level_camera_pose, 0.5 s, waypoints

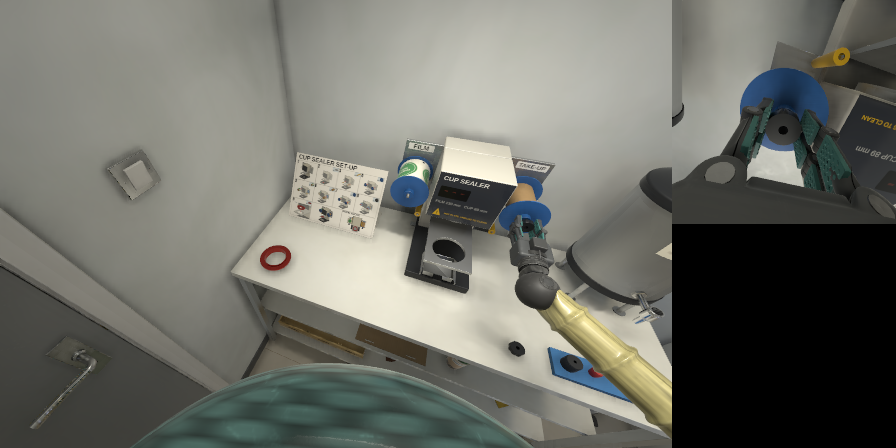R 571 542 516, 38 0 93, -93 1 38, 39. Base. Camera 841, 0 72 70, 100 0 0
R643635379538500593407501538039 B500500500

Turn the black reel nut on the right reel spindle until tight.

R643636379538501592439425526035
